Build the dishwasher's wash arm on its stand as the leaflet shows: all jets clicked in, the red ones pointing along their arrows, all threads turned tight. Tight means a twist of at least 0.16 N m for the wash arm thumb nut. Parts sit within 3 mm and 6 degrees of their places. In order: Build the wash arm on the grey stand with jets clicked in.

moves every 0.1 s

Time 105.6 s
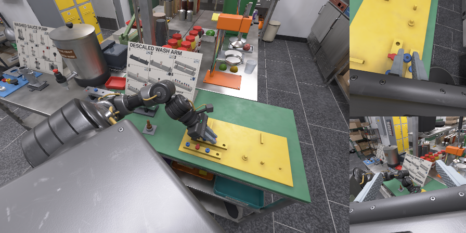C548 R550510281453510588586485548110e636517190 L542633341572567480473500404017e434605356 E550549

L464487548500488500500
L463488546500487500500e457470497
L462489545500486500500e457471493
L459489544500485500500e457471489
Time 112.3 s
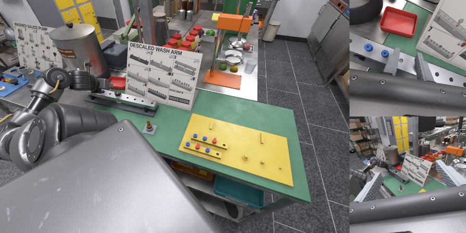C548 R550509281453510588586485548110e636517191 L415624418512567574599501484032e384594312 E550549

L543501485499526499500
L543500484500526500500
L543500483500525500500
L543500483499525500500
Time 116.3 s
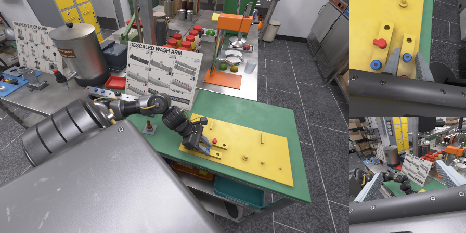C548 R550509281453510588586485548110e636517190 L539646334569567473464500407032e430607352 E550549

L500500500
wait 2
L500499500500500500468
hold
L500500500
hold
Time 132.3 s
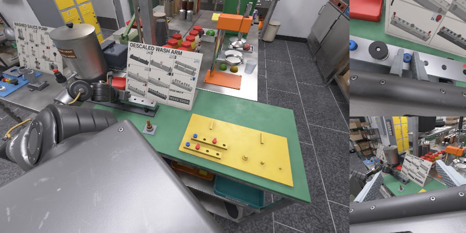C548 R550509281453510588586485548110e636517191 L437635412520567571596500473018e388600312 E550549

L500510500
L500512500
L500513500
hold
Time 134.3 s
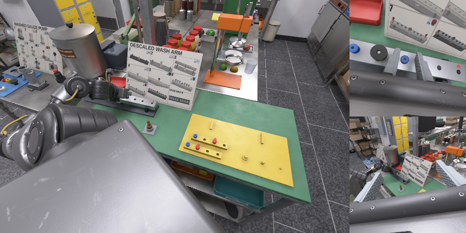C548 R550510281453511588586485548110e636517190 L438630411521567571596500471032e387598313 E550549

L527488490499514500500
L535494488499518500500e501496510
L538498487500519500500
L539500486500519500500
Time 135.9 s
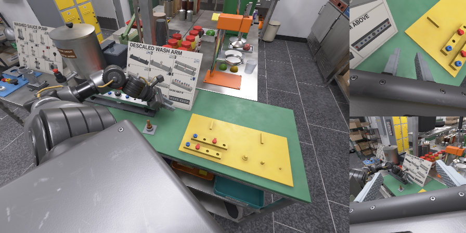C548 R550509281453511588586485548110e636517190 L502630382571569515519501402032e398588341 E550549

L545506465499519500500
L542508461499515500500
L538510456500512500500e525518511
L534512454500509499500
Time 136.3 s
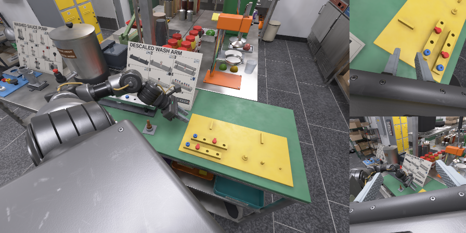C548 R550510281453511588586485548110e636517190 L518634366572569500499500400032e407590350 E550549

L531513455500507499500
L524513465500505500500
L517512475500504500500
L508508487
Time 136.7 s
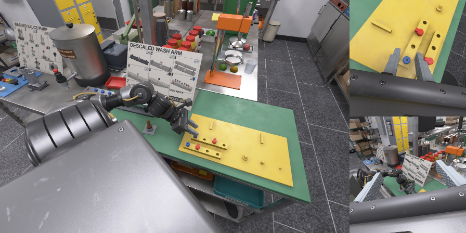C548 R550510281453510588586485548110e636517190 L527639353572569495493500400032e416600349 E550549

hold
hold
L500500500
hold
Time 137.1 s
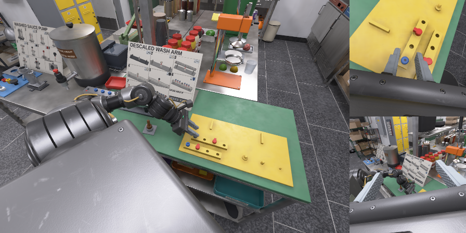C548 R550510281453510588586485548110e636517190 L527639353573569495492500400032e417601349 E550549

L501504500
L500511501
L500516501
L500517500
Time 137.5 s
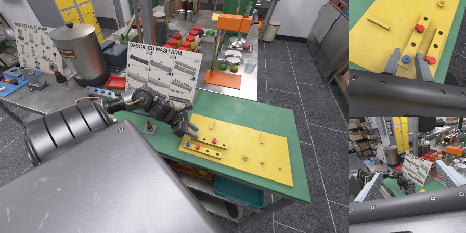C548 R550510281453510588586485548110e636517190 L527644353573569495492500400032e417603347 E550549

L500513500
hold
hold
hold
L500500500500500500468
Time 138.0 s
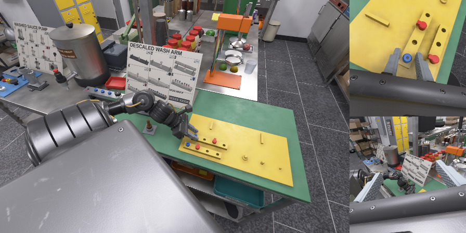C548 R550510281453510588586485548110e636517190 L527646353573569495492500400032e417605345 E550549

hold
hold
hold
hold
hold
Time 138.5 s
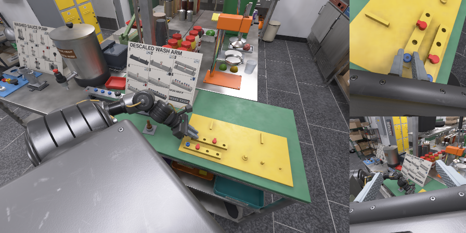C548 R550510281453510588586485548110e636517190 L527646353573569495492500400017e417605345 E550549

L499495500
L499486501500499501500
L496480507500497504500
L492480516500494509500
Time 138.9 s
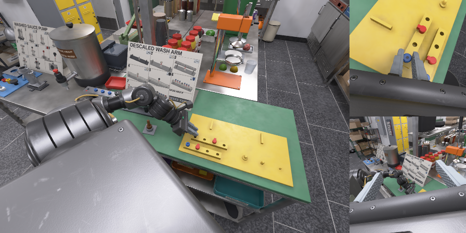C548 R550510281453510588586485548110e636517190 L526641355570571497495500400017e417602349 E550549

L487484523500492514500
L485487528499490516500
L483490530499489517500e518467531
L480491530499488516500e516463528
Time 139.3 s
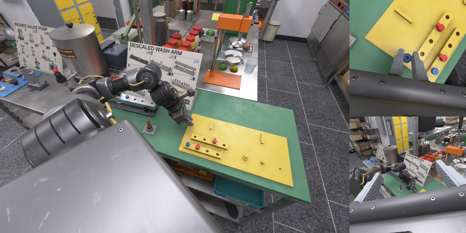C548 R550510281453510588586485548110e636517190 L521636364556583504507499400017e423590361 E550549

L475491532499486516500e511461524
L471491531497485514500e505463517
L467491531497484511500e494463510
L462492531498483508500e484459504
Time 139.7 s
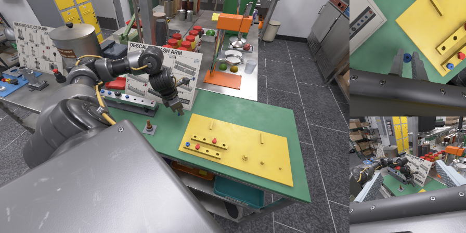C548 R550509281453510588586485548110e636517190 L508632379536593511531500405017e424574368 E550549

L458493530499481505500e472458497
L455494527500481501500e464457489
L454495523501481497500
L453495520503481495500
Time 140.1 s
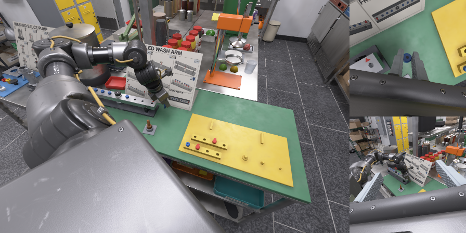C548 R550510281453510588586485548110e636517190 L490630389531593520555500417017e412556364 E550549

L456496517506482493500
L458496515508483491500
L459497512508485491500e481449476
L457497511509485491500
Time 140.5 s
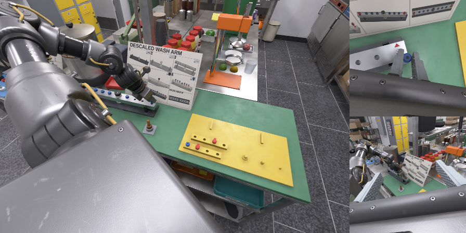C548 R550509281453510588586485548110e636517190 L472629396534586537573500432017e401532355 E550549

L457499510510485491500
L456499511511484492500
L457499511511484492500
L459499510511485493500
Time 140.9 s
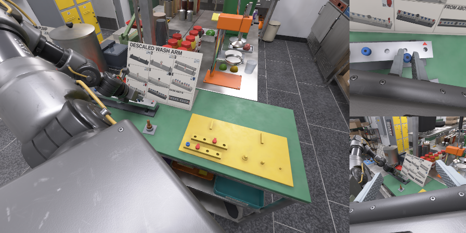C548 R550509281453510588586485548110e636517190 L455628400533576556586500449017e397524348 E550549

L464502508510487495500
L472505506508490497500
L483506504505493498500
hold
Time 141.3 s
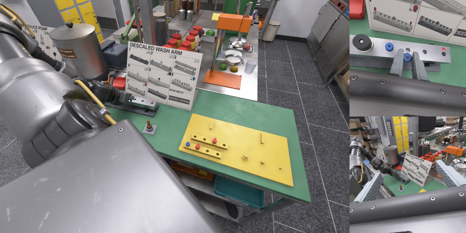C548 R550509281453510588586485548110e636517190 L445630402528569567592500461017e395525347 E550549

L499501501
hold
hold
hold
hold
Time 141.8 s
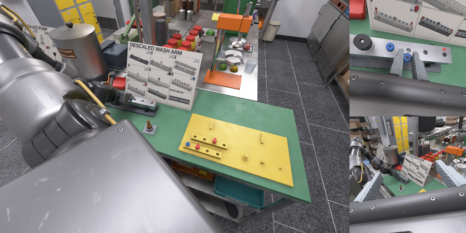C548 R550509281453510588586485548110e636517190 L445630402528569567592500461017e395526347 E550549

L505500507
L509502514
L510505516
L508508513
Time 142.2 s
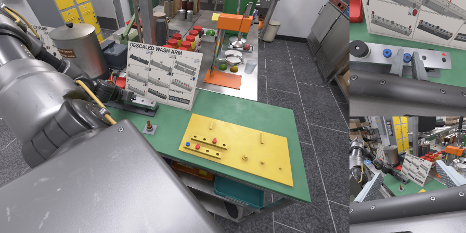C548 R550509281453510588586485548110e636517190 L447631406528569567592500461017e396528349 E550549

L504509507
L501511502
L499511499
L500511499
